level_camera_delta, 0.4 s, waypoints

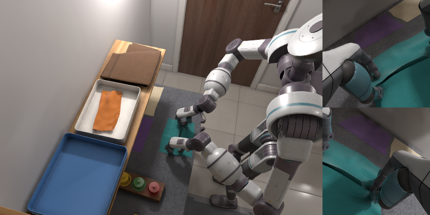R 187 1501 938, -2 100 -3, -97 -1 24, 0, tips 21 44 152, 30 59 154, 5 57 153. L 146 1501 757, -1 100 6, 97 2 -24, 27, tips 21 -35 153, 30 -82 155, 6 -81 154. Base. Camera 1522, 3 82 58, 100 -4 0

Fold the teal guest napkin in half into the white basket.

R500504500500500500564t500469502i499541502m501542501 L500503500500500499546t500528499i499482500m501473499 B500500500
